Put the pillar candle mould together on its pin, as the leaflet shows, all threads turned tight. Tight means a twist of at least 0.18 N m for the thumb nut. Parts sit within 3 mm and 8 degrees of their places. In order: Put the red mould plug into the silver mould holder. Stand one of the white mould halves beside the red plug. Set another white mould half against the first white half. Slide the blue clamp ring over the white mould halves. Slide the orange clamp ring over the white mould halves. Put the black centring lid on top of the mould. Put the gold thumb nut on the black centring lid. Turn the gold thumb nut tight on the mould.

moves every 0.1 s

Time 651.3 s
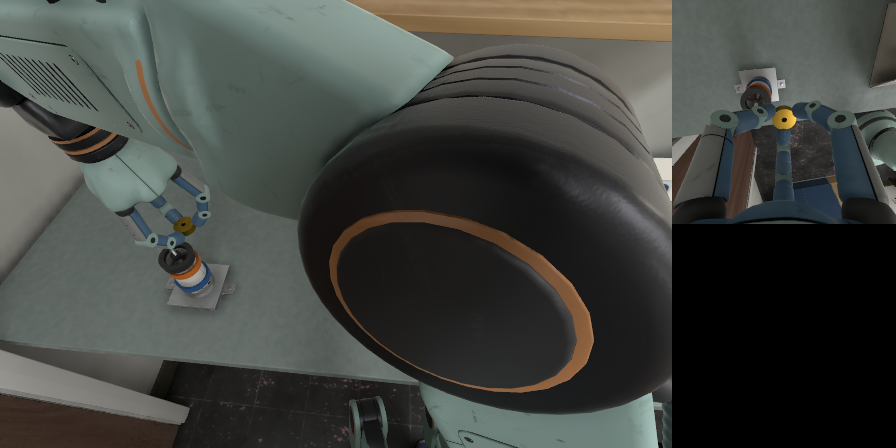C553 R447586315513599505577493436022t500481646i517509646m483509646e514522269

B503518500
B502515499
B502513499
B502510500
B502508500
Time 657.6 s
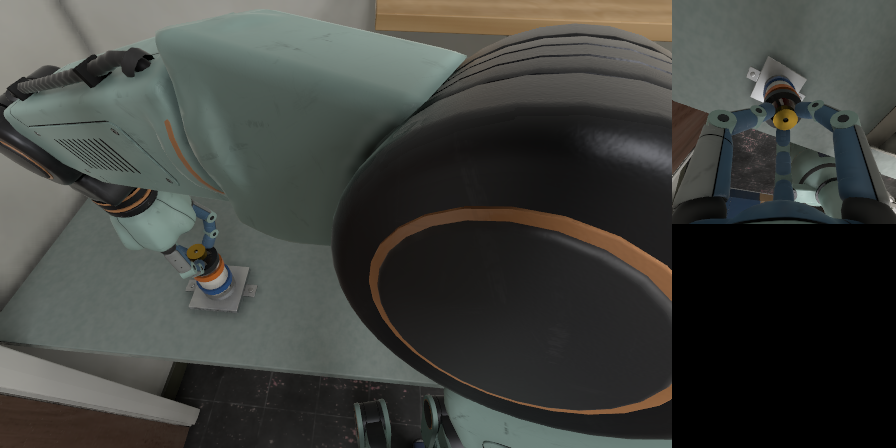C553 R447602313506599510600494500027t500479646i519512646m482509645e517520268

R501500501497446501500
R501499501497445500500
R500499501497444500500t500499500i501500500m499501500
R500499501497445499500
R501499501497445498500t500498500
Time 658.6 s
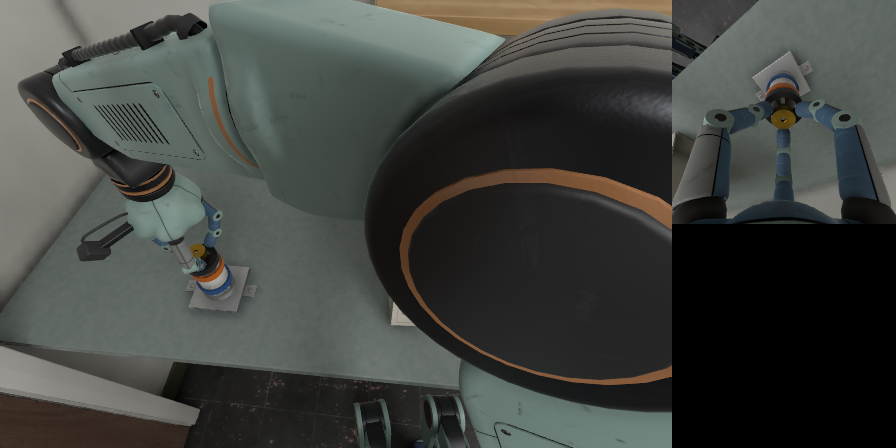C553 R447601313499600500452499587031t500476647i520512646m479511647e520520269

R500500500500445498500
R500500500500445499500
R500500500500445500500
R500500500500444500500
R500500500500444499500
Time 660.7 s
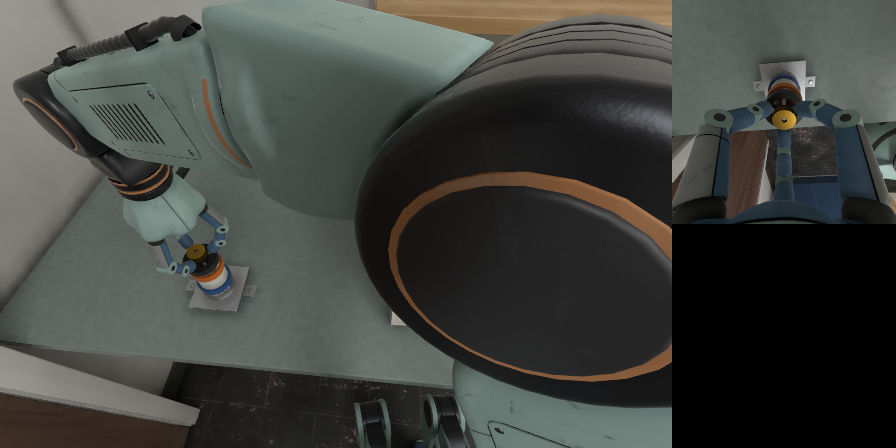C553 R447601313500600500577500436032t500476646i521512646m479512646e519520270

R500501500t500505500i496498500m504498500
hold
R500501500t500505500m504498500
Rt500505500i496498500m500499500
Rt500499500i496498500
R500500500500504500500t500505498i494497498m507496497
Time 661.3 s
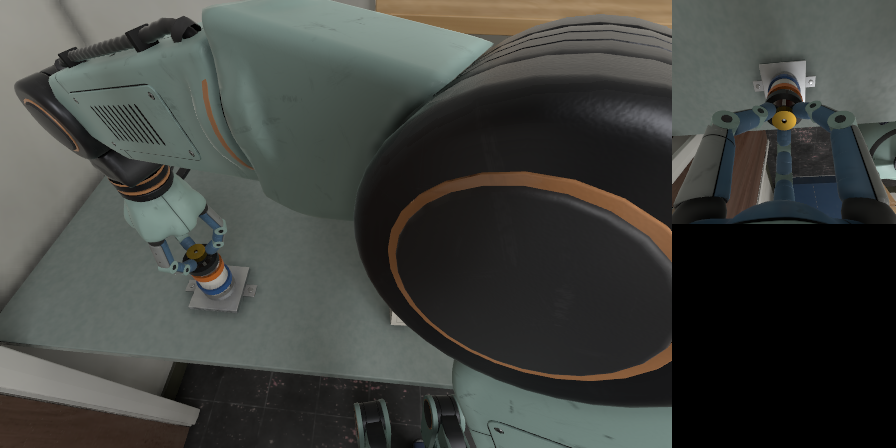C553 R447601313500600500577500436025t500480647i517510647m481511647e519520270

R500501500500525500500t500509496i490494495m513493494
R500501500500547501500t500511495i489493493m514492493
R500500500500558501500i488494493
R500500500500560500500t500511495i486494493m514490493
R500500500500560500500t500512494i484493491m515489491
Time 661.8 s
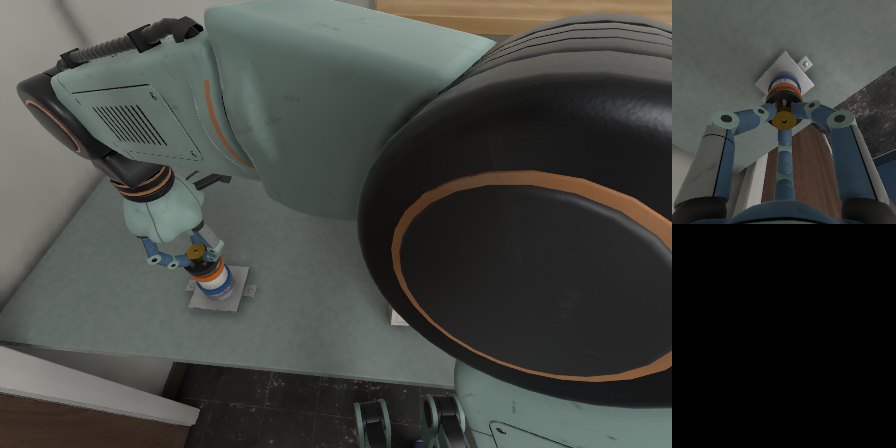C553 R447601313500600500507500400022t500482646i517509646m484511646e519520270

R500500500500561501500t500513494i483492491m516489491
R500500500500561501500
R500500500500559500500
R500500500499560500500
R500500500500560501500
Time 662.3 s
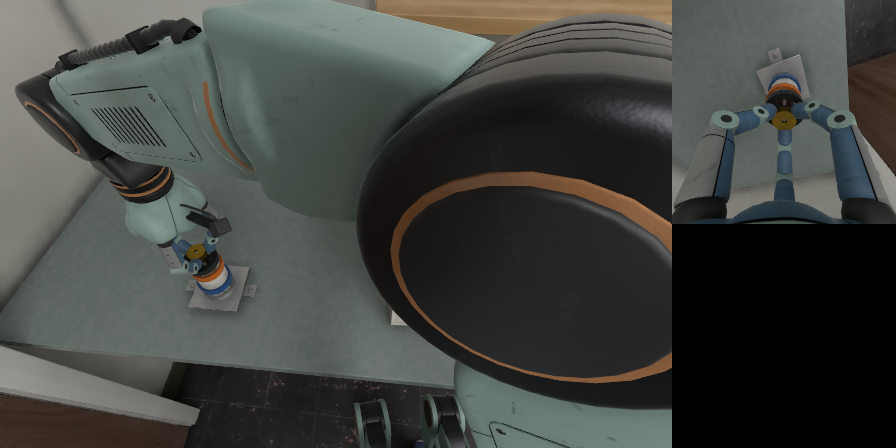C553 R447601313500600500413500451021t500482646i517509646m484511646e519520270

R500500501500560501500
R500500501500560501500
R500500501500561501500i483493491m515488491
R500500500500559501500
R500500500499561501500
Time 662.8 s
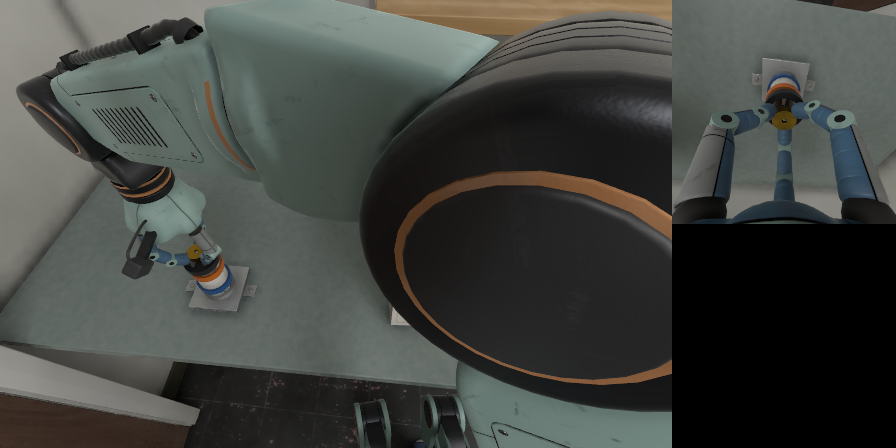C553 R447601313500600501418499557021t500482646i517509646m484510646e519520269

R500500501499561501500
R500500501500560500500
R500500501500560500500
R500500501500561501500
R500500500500560501500
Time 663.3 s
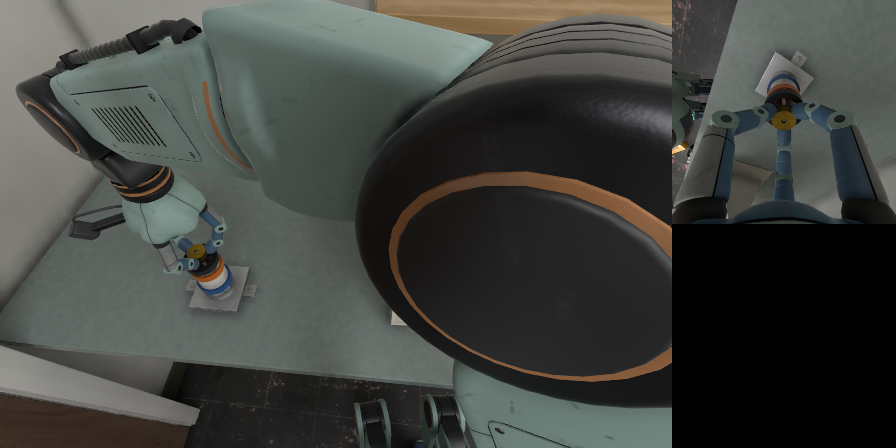C553 R447602313500600500516500599021t500482646i516509646m484510646e519520270

R500500500500561500500
R500500501500559500500
R500500500500560501500
R500500500500560501500
R500500500500560500500
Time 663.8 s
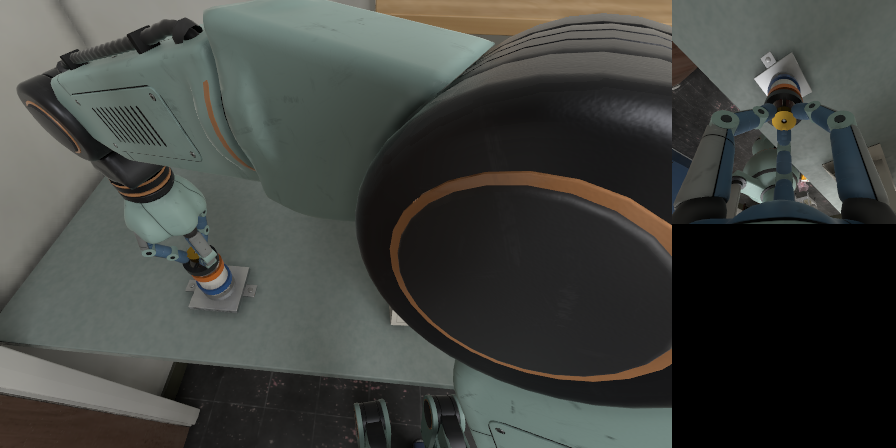C553 R447602313500600500596500529021t500482646i516509646m483510646e519520270

R500500500500557500500
R500500500500536500500
hold
Rt500511495i486495493m513490493
Rt500509496i488496495m510491495
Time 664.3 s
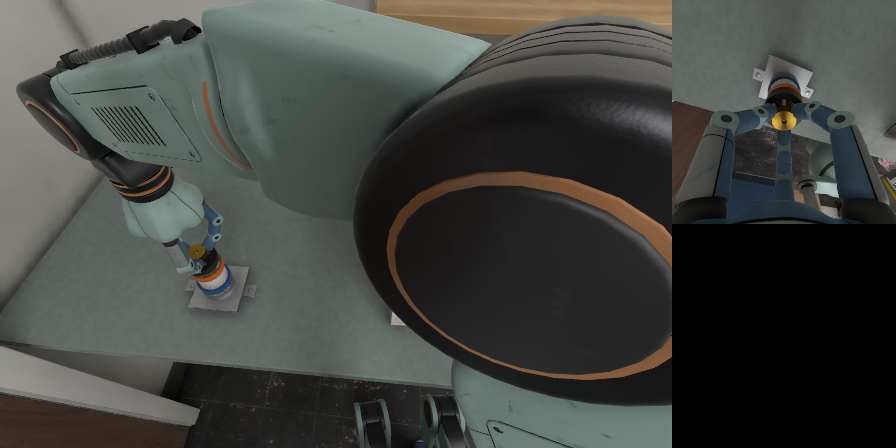C553 R447602313500600500597500475021t500482646i516509646m483510646e519520270

Rt500507497i491497496m508493496
Rt500502499i497499499m503498499
R500499500500496500500t500499500i501500500m500501500
R500500500500476500500t500497500i503501500m498501500
R500500500501453500500t500497500m498501500
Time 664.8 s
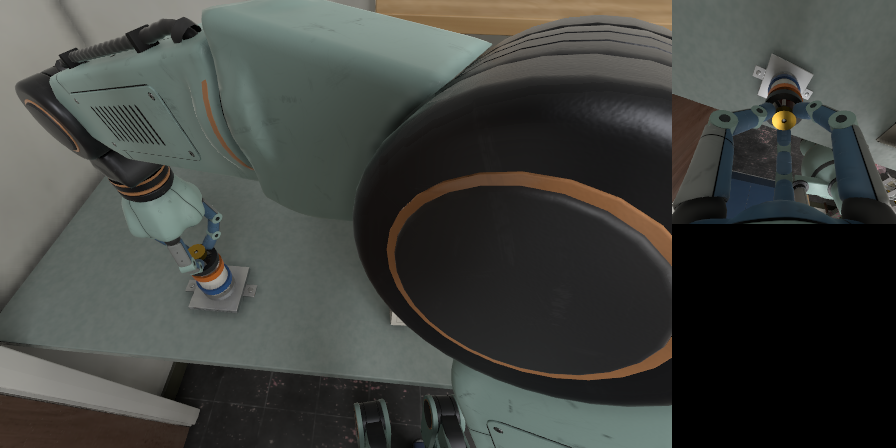C553 R447601313500600500600500490026t500479646i518511646m481511647e519520270

R500500500501443500500
R500500500500440499500
R500500500500441499500t500499500i501501500m499501500
R500500500500440499500t500499500
R500499500500440500500t500499500
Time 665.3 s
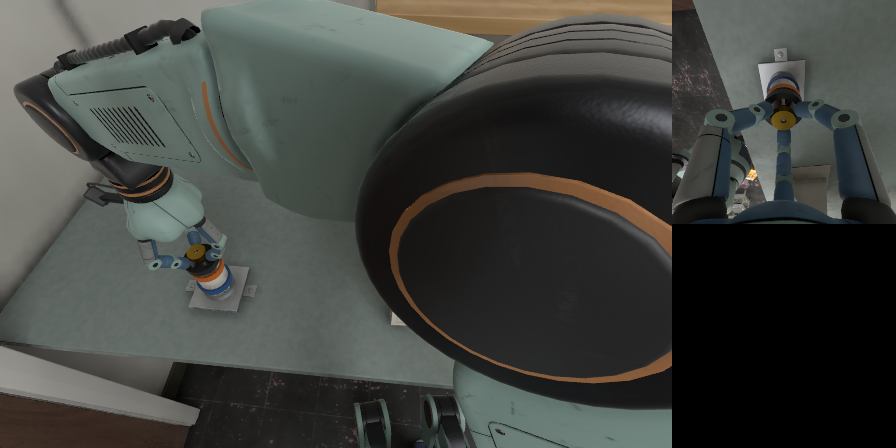C553 R447601313500600500554499584030t500477646i520511646m480512647e519520269

R500500500500441500500t500499500
R500500500500439499500i501501501m499500500
R500500500500440499500
R500500500500440499500
R500499500500440499500
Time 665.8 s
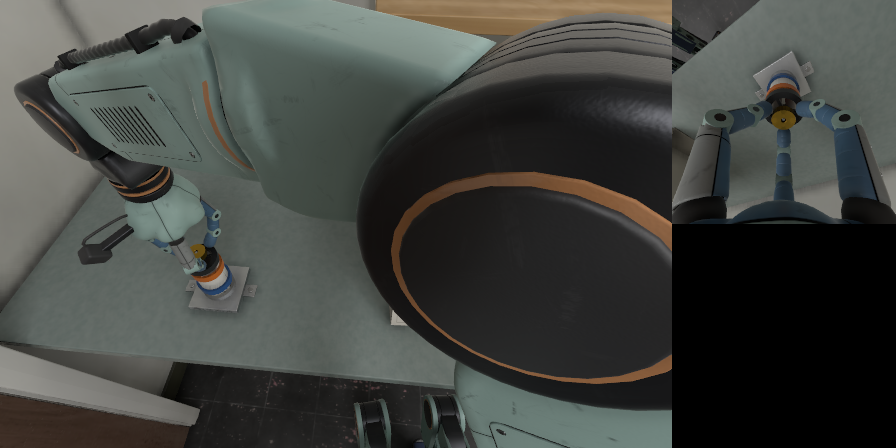C553 R447601313500600500447500585032t500476646i521512647m479512647e519520269

R500500500500441499500
R500500500500440499500
R500500500500440499500
R500500500500439500500
R500500500500440500500
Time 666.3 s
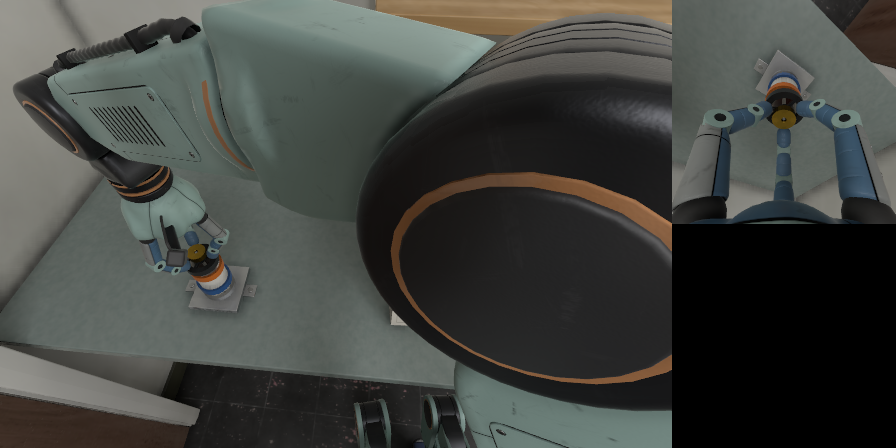C553 R447601313500600500401500490032t500476646i521512647m479512647e519520269

R500500500500441499500
R500500500500439499500
R500500500500439499500
R500500500500440499500
R500500500500441500500
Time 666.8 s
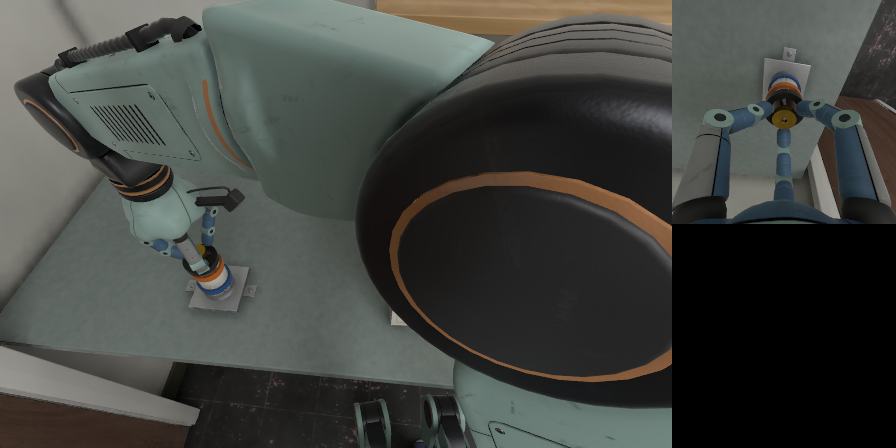C553 R447601313500600500466500406032t500476646i521512647m479512647e519520270

R500500500500441500500
R500500500501440500500
R500500500501441499500
R500500500500444499500
R500500500500465500500
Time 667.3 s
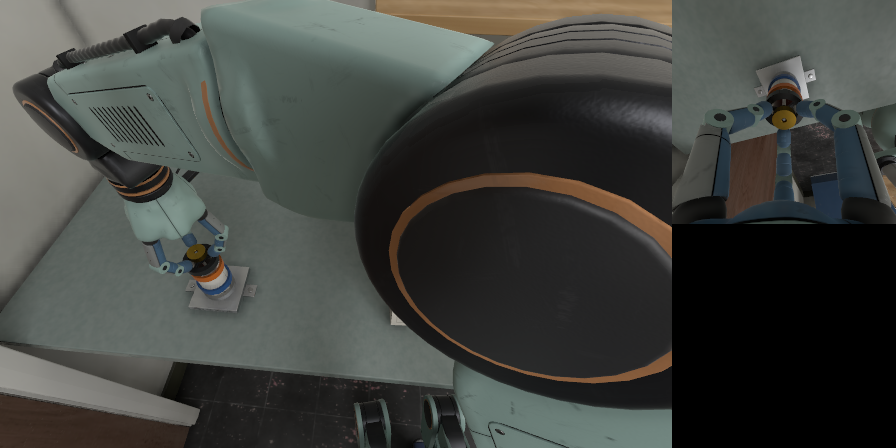C553 R447601313500600500568500426032t500476646i521512647m479512647e519520270

R500500500500488500500
R500500500500498500500
R500500500
hold
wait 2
R500501500t500505500i495497500m505498500
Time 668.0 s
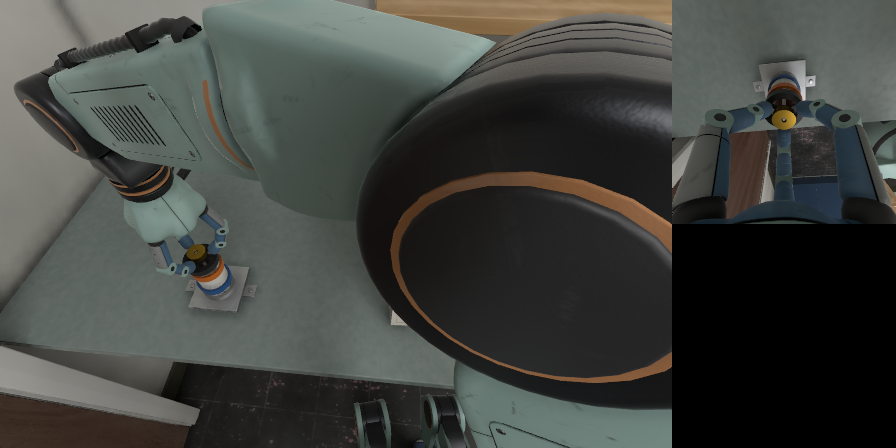C553 R447601313500600500575500434032t500476646i521512647m479512647e519520270

hold
Rt500505500i495497500m505497500
Rt500499500i495497500m502498500
Rt500503498i495497497m505497497
R500501500500504500500t500509496i488493494m512493494
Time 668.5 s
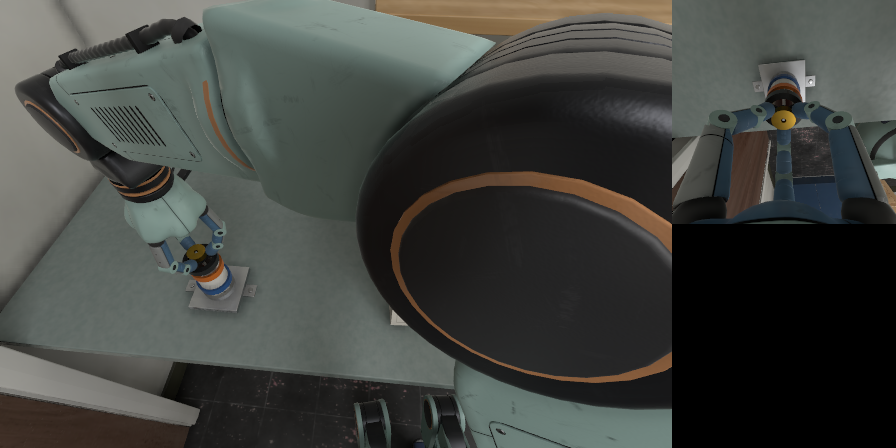C553 R447601313500600500575500434023t500480646i517510647m483510647e519520270

R499501500500525500500t500515494i483490490m518490490
R499500500500547501500t500514494i482490490m518490490
R500500500500559501500
R500500500500561501500i481491489m516488490
R500500500500561500500
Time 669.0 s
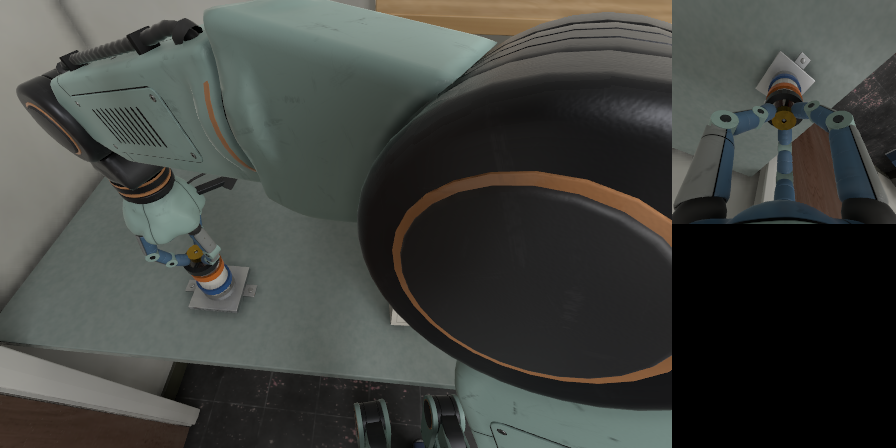C553 R447602313500600500493500400021t500481646i517509647m484510646e519520269

R500500500500560500500
R500500500500560501500
R500500500500560501500
R500500500499559501500
R500500500499560501500
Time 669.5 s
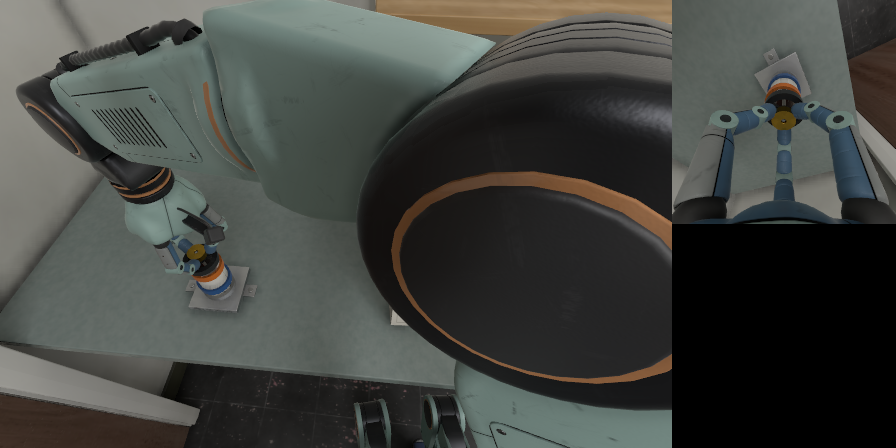C553 R447602313500600500407500462021t500481646i516509646m484510646e519520269

R500500500500561501500
R500500500500560500500
R500500500499560500500
R500500500500559501500
R500500500500561501500
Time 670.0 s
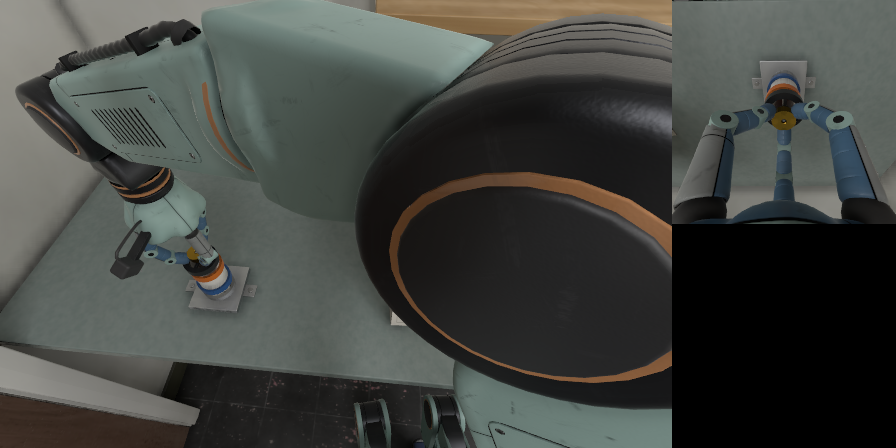C553 R447602313500600500426500567021t500481646i516509646m484510646e519520270

R500500500500561501500
R500500500500561501500
R500500500500559501500
R500500500500560501500
R500500500500561500500
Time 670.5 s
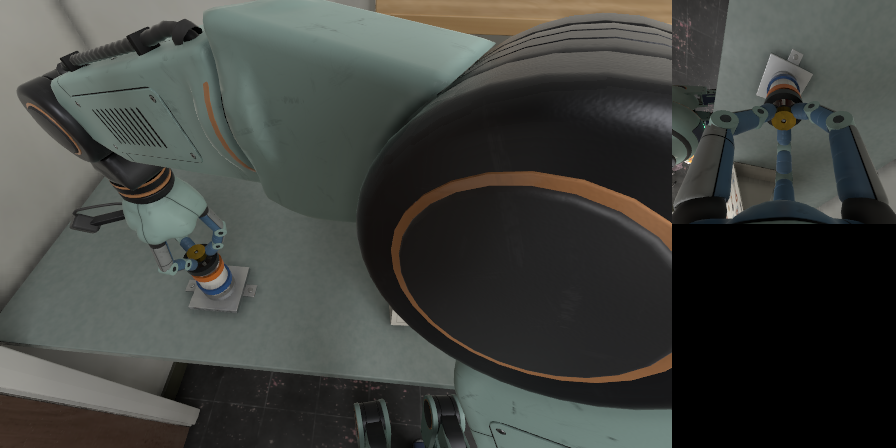C553 R447602313500600500529500596021t500481646i516509646m484510646e519520269

R500500500500560500500
R500500500500560501500
R500500500500561501500
R500500500500561501500
R500500500500560501500i482492490m516488490
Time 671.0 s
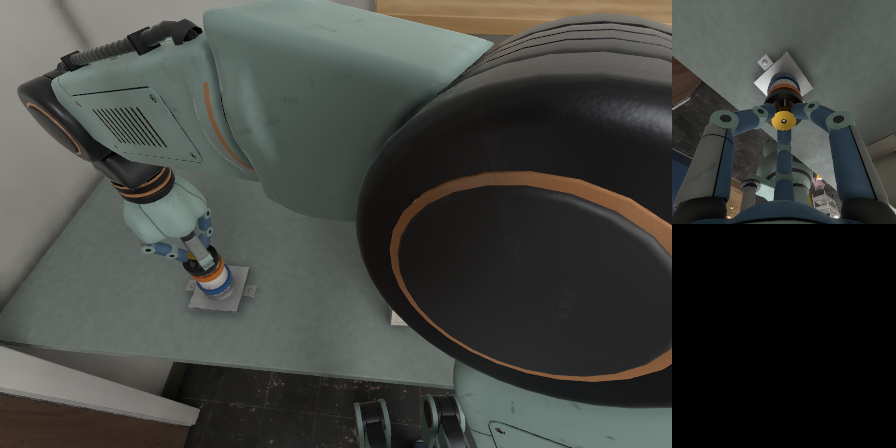C553 R447602313500600500599500515021t500481646i516509646m484510646e519520270

R500500500500557500500
R500500500500535500500
hold
hold
hold
Rt500507497i491495496m508494496
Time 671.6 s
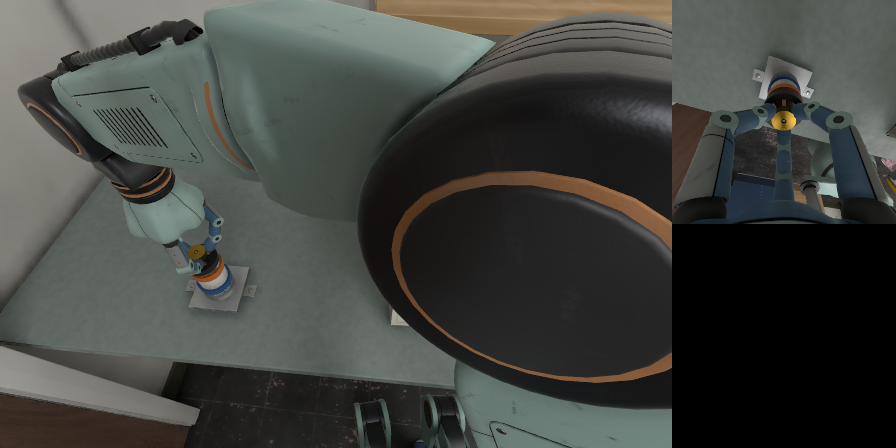C553 R447602313500600500596500473021t500481646i516510646m483509646e519520270

R500499500500496500500t500499500i500499500m501500500
R500499500500475500500t500498500i502501500m498501500
R500500500500453499500t500496500i503502500m497502500
R500501500500443499500
R500500500500440499500
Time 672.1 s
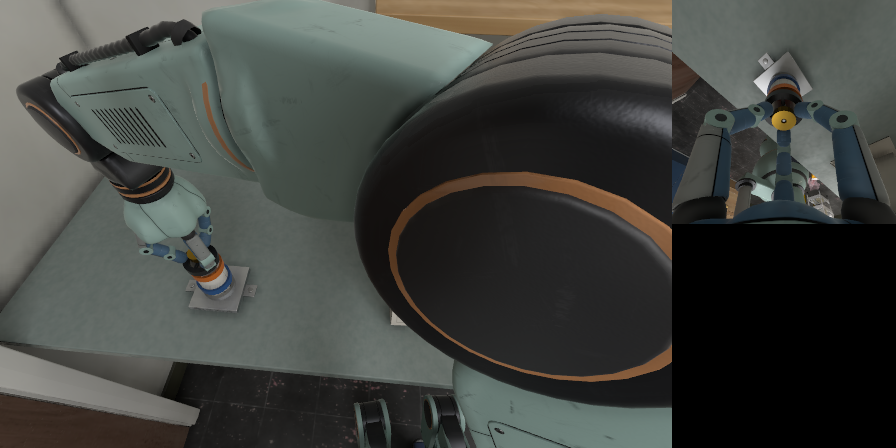C553 R447602313500600500591500540029t500477646i519512647m480511647e519520270

R500499500500440500500i502501500m499501500
R500499500500439500500
R500500500500439500500
R500500500500440499500t500499500
R500500500500440499500
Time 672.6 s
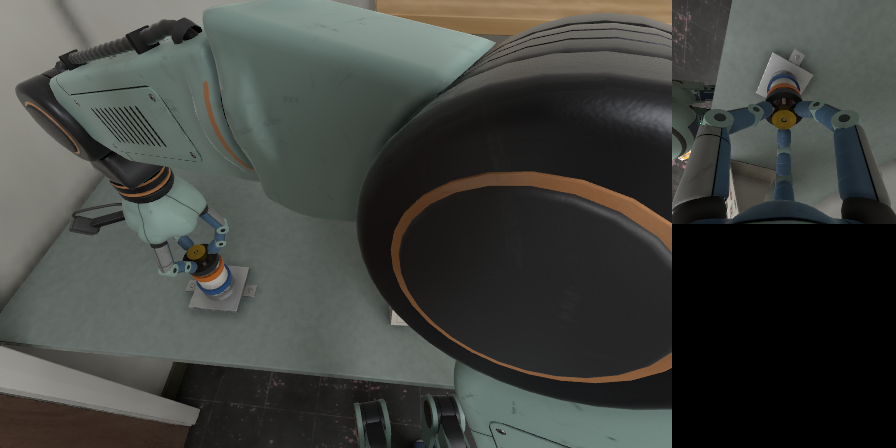C553 R447601313500600500503500600032t500476646i521512647m479512647e519520270

R499500500500441499500
R500500500500440500500
R500500500500440500500
R500500500500440499500
R500500500500441499500
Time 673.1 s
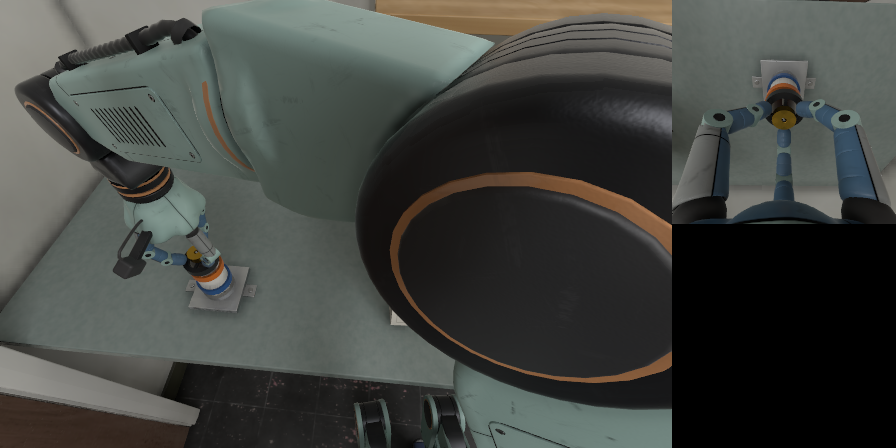C553 R447602313500600500411500545032t500476646i521512647m479512647e519520270

R500500500500440499500
R500500500500440500500
R500500500500440500500
R500500500500440499500
R500500500500440499500
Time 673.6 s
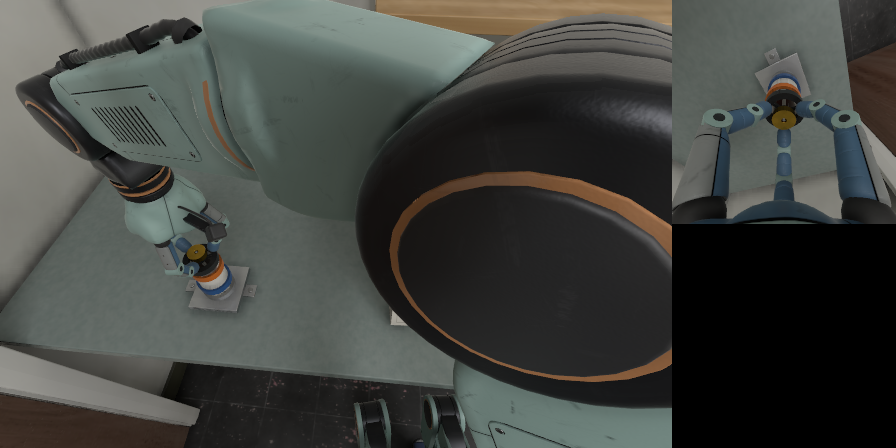C553 R447601313500600500420500440032t500476646i521512647m479512647e519520270

R500500500500441499500
R500500500500439500500
R500500500500440500500
R500500500501440500500
R500500500501441500500
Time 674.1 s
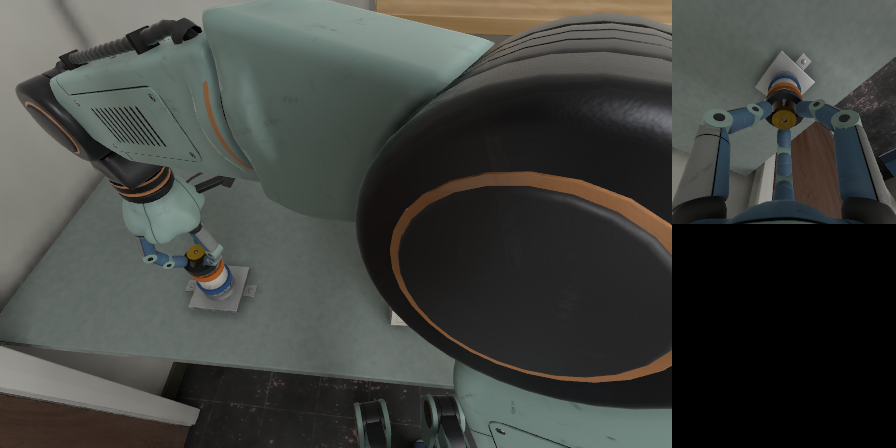C553 R447602313500600500519500402032t500476646i521512647m479512647e519520270

R500499500500440499500
R500500500500443499500
R500500500500465500500
R500500500500487500500
R500500500
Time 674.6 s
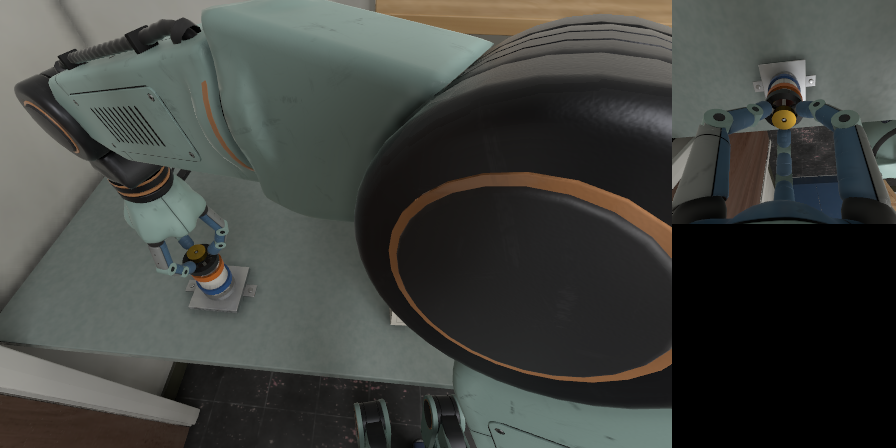C553 R447601313500600500575500434032t500476646i521512647m479512647e519520270

hold
Rt500504501i495497500m504497500
hold
R500501500t500505500i495497500m505497500
Rt500506500i499499500m505497500
Rt500502499i497498499m502499499
Rt500507497i491494495m509495495
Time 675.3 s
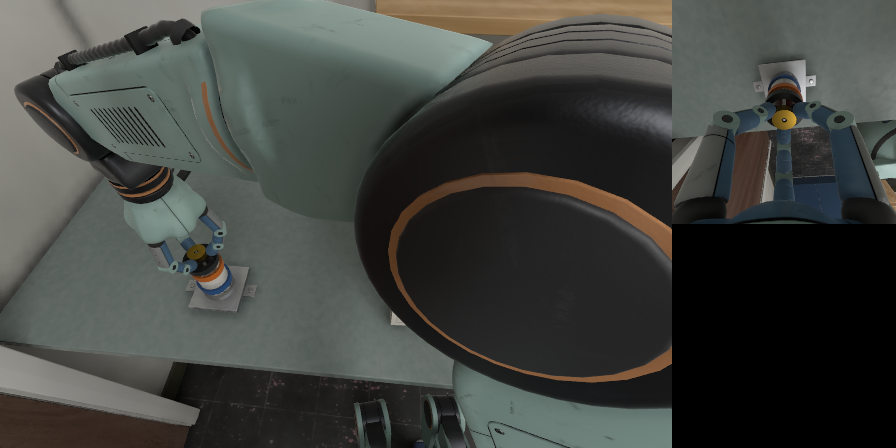C553 R447602313500600500575500434024t500480648i518511648m483510648e519520270

R500501500500504500500t500512494i484490491m515492491
R500500500500525500500t500515493i481489489m518490489
R500500500500547501500
R500500500500558501500
R500500500500560500500i481490490m516489491
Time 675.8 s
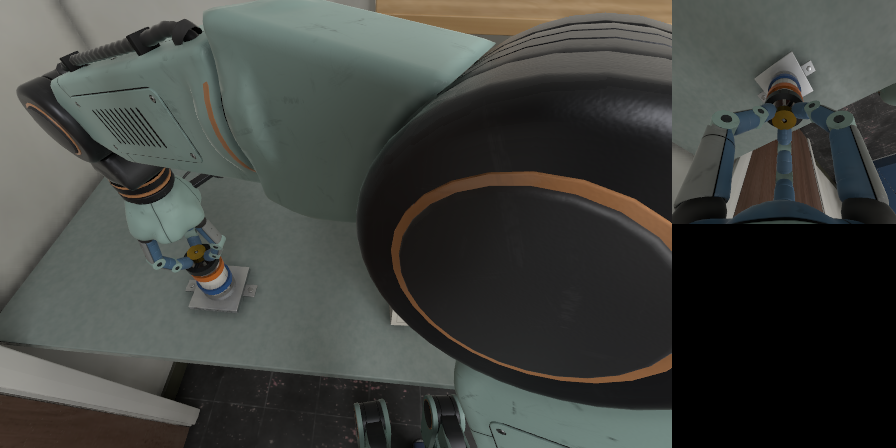C553 R447602313500600500526500404021t500481646i517509646m485510646e519520269

R500500500500560500500
R500500500500561501500
R500500500500560501500
R500500500499560501500
R500500500499560501500
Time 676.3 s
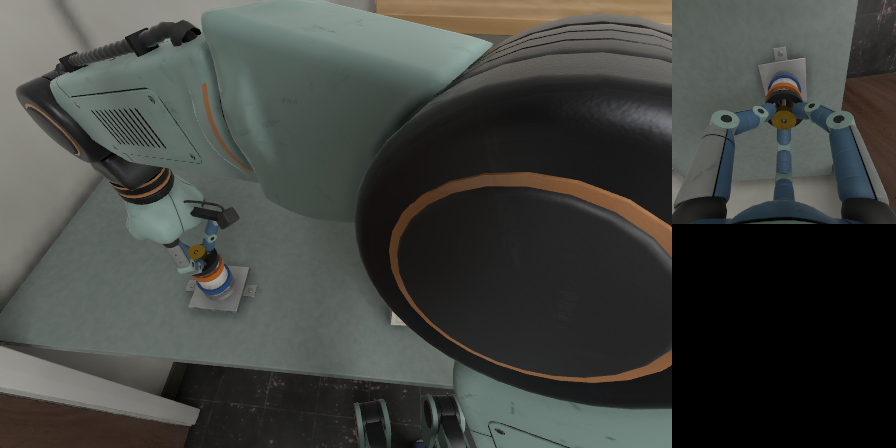C553 R447602313500600500424500435021t500481647i516509646m484509646e519520270

R500500500500559500500
R500500500500559500500
R500500500500560501500
R500500500500560501500i481491490
R500500499500560501500
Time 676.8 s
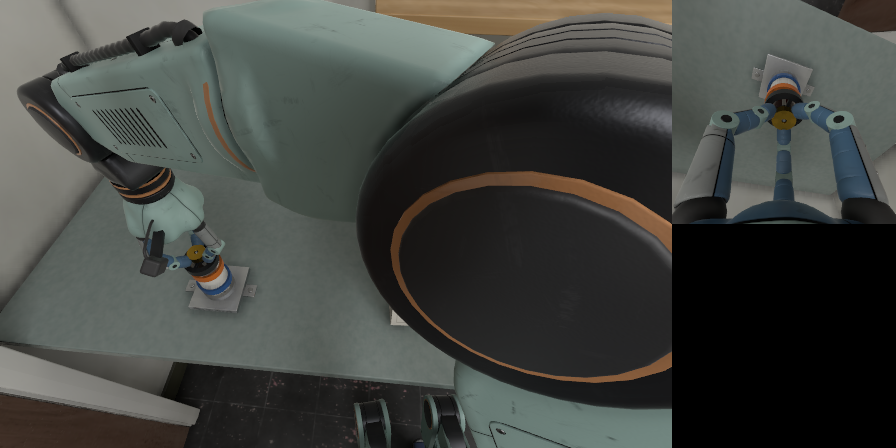C553 R447602313500600500408500540021t500481646i516509646m484509646e519520270

R500500500500560501500
R500500500500559501500
R500500500499560501500
R500500500499560501500
R500500500500559500500
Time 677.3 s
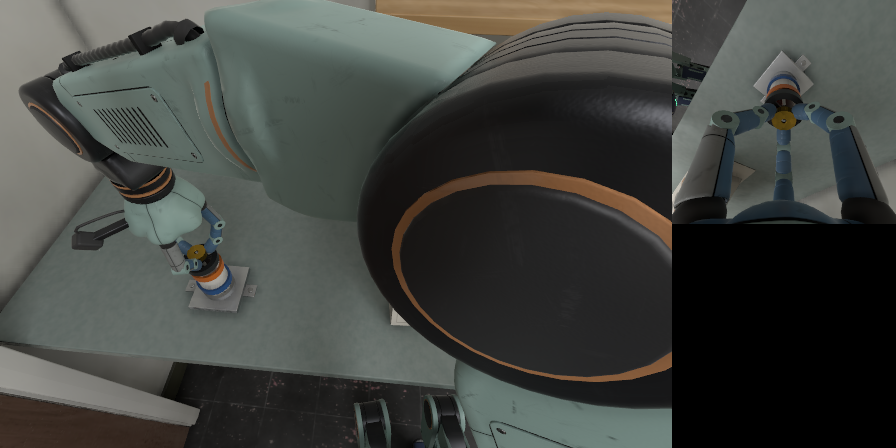C553 R447602313500600500497500600021t500481646i516510646m484509646e519520270

R500500500500559500500
R500500500500560501500
R500500500500561501500
R500500500500561500500
R500500500500560500500
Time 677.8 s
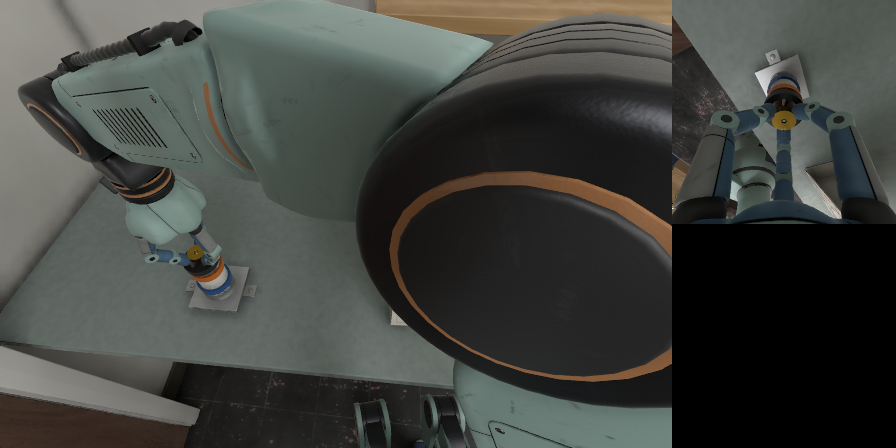C553 R447602313500600500588500547021t500481646i516510646m484509646e519520270

R500500500500560501500
R500500500500556501500
R500500500500536500500
Ri482490490m518490490
R500500500500502500500
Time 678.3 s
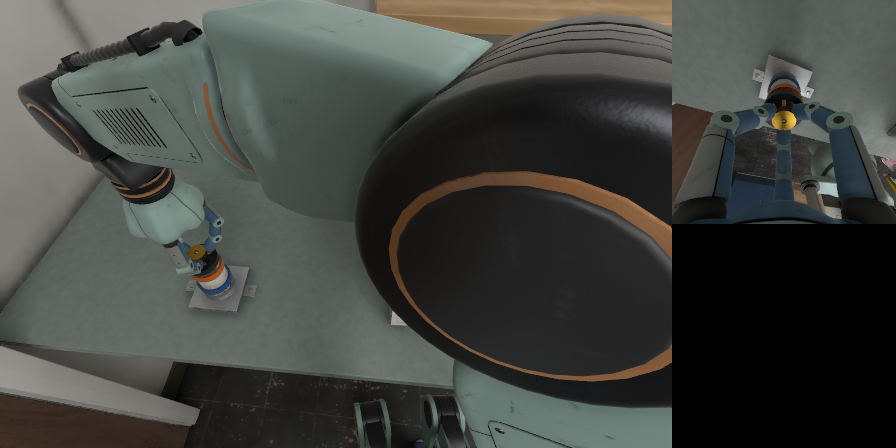C553 R447602313500600500596500473021t500481646i516510646m484509646e519520270

hold
Rt500510495i486493493m514492493
Rt500504499i495497498m505497498
R500499500500496500500t500499500i501501500m499500500
R500500500500475500500t500497500i503502500m497502500
R500501500500453499500t500496500i503502500m497502500
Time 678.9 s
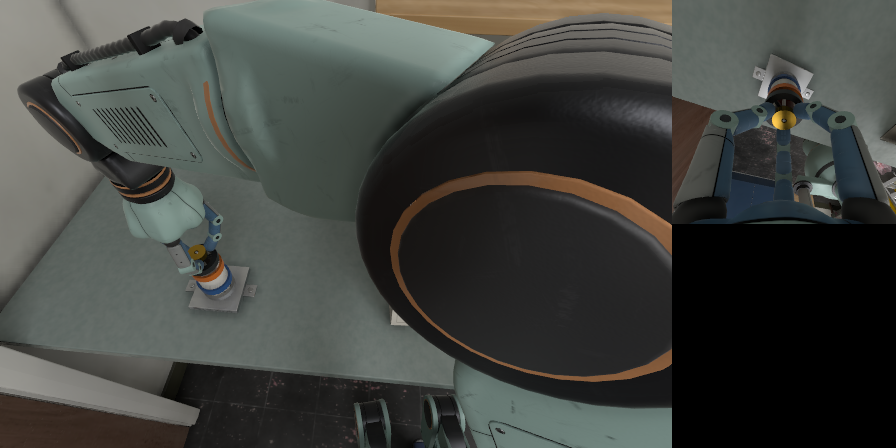C553 R447602313500600500599500488026t500479647i518512647m482510647e519520270

R500500500501442499500
R500500500500439500500t500498500i502501500
R500499500500440500500i501500500m499501500
R500500500500440499500i501500500
R500500500500440499500
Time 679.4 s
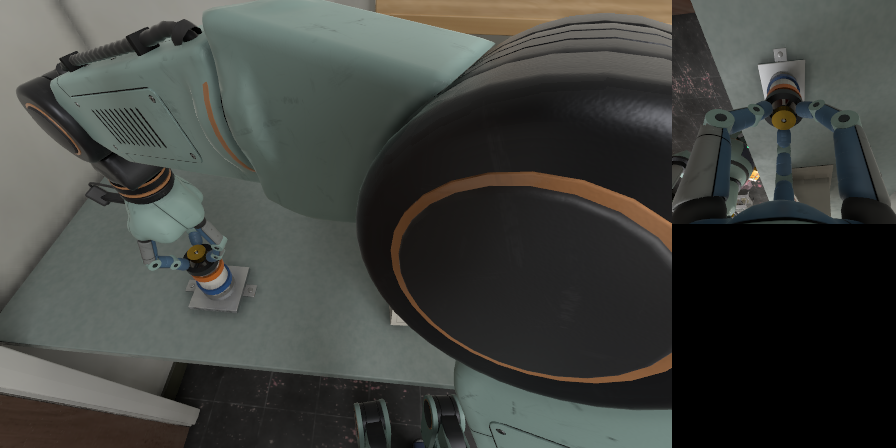C553 R447602313500600500556500583031t500476647i520512647m480512647e519520270

R500500500500440500500
R500499500500441500500
R500499500500441499500
R500500500500441499500
R500500500500440499500
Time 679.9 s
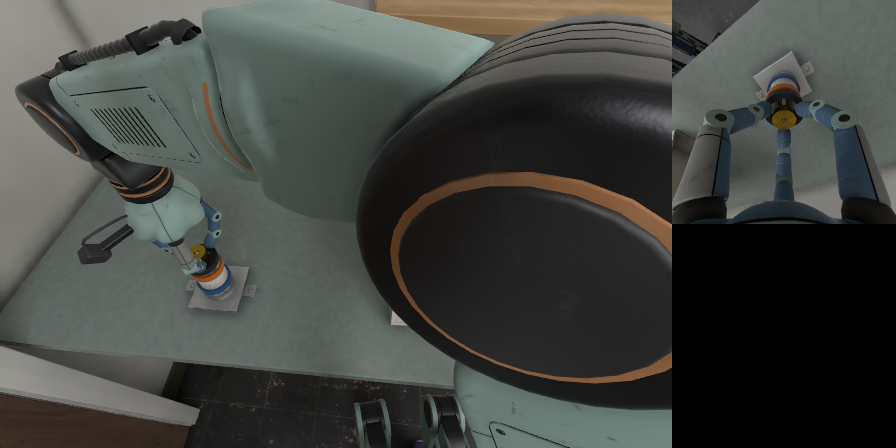C553 R447602313500600500449500586032t500476647i521512647m479512647e519520269

R500500500500441499500
R499500500500440500500
R499500500500441500500
R500500500500440499500
R500500500500440499500
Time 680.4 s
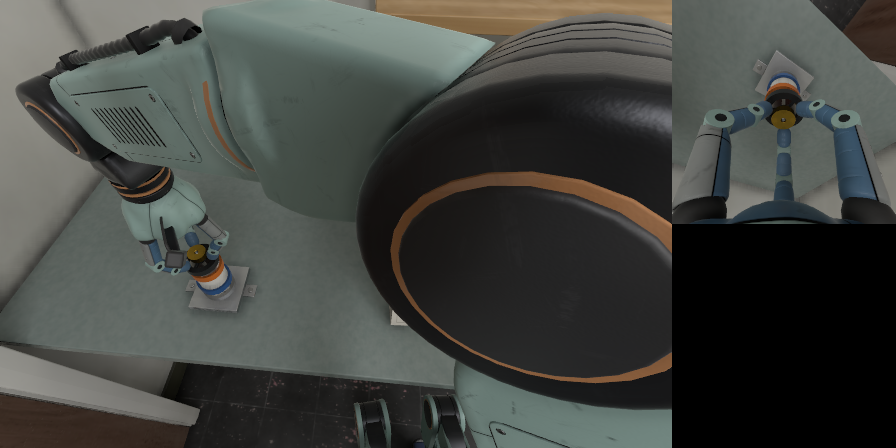C553 R447602313500600500400500492032t500476647i521512647m479512647e519520270

R500500500500440499500
R501500500500441500500
R500500500500439500500
R500500500501440500500
R500500500501441499500
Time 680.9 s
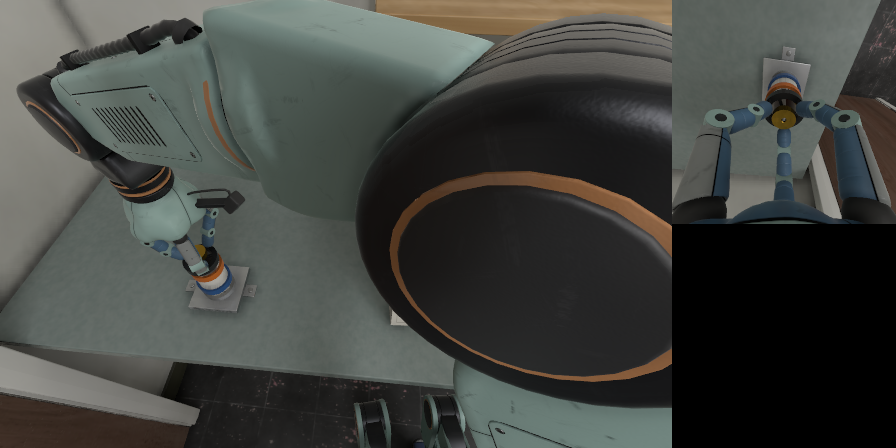C553 R447602313500600500465500406032t500476647i521512647m479512647e519520269

R500500500500441499500
R500500500500439499500
R500500500500440500500
R500500500500445500500
R500500500500465500500
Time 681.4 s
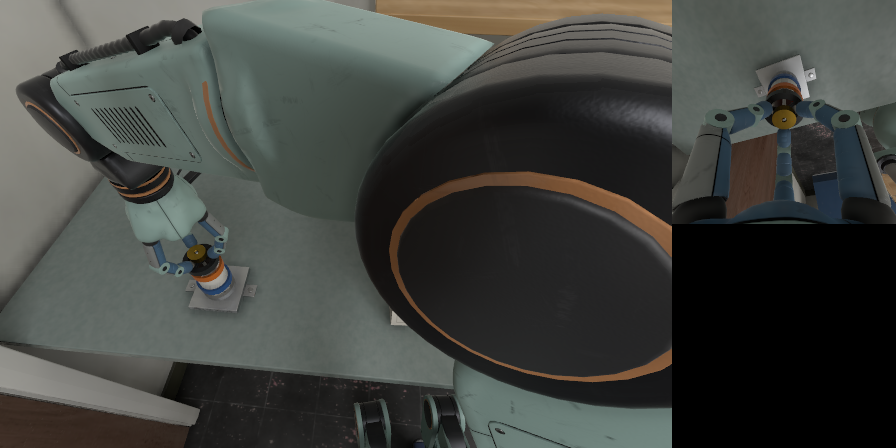C553 R447602313500600500567500425032t500476647i521512647m479512647e519520270

R500500500500487500500
hold
hold
R500501500t500505500i495497500m505497500
hold
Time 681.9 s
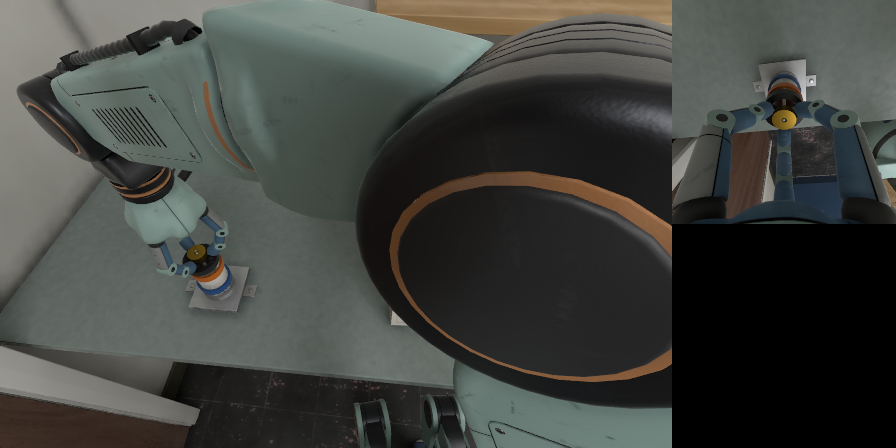C553 R447602313500600500575500433027t500478647i519511647m481511647e519520270

Rt500505500i495497500m505497500
Rt500501500i499499500
Rt500506497i493495496m507496496
R500501500500504500500t500511494i486491492m514492492
R500501500500523500500t500513494i484490491m516491491
R500500500500544500500t500510496i487492493m512493494
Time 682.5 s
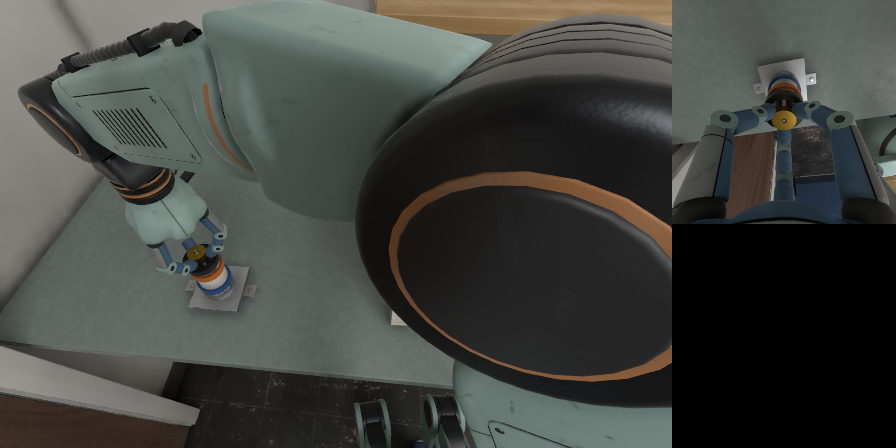C553 R447602313500600500565500424022t500481646i517509647m484510646e519520270

R500500500500555500500t500510496i486493493m512492494
R500500500500557501500t500512495i484492492m514491493
R500500500500557501500t500514494i482491491m515490491
R500500500500556500500i481491490m516489491
R500500500500556500500
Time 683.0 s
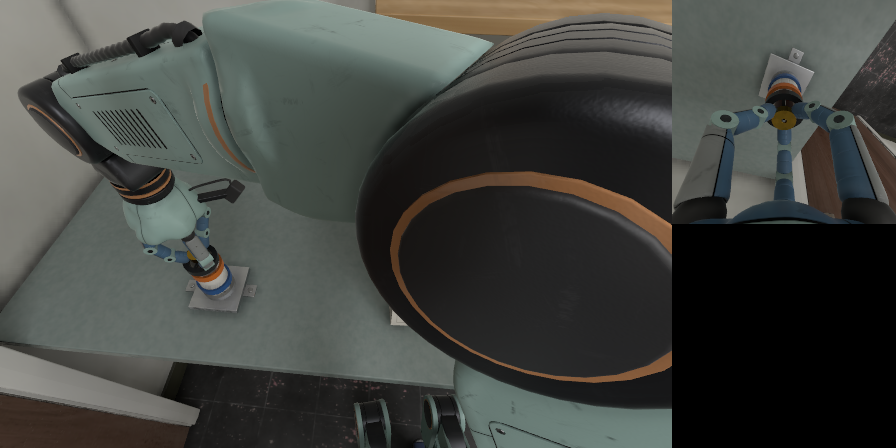C553 R447602313500600500467500406021t500481646i517509646m484509646e519520270

R500500500500556501500m516489490
R500500500500558501500
R500500500499557501500
R500500499499557501500
R500500499500556500500
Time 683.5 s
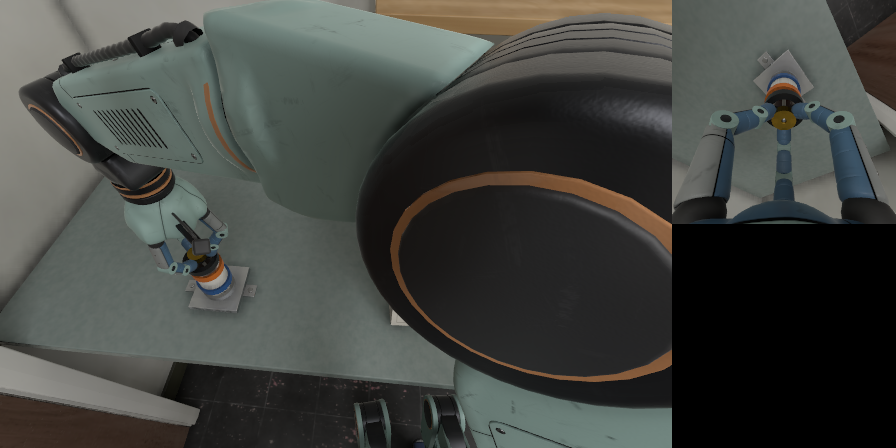C553 R447602313500600500402500482021t500481646i516509646m484509646e519520269

R500500499500556500500
R500500500500557501500
R500500500500557501500
R500500499500556501500t500512495i485493492m514491492
R500500499500557501500t500510496i487495494m511491494
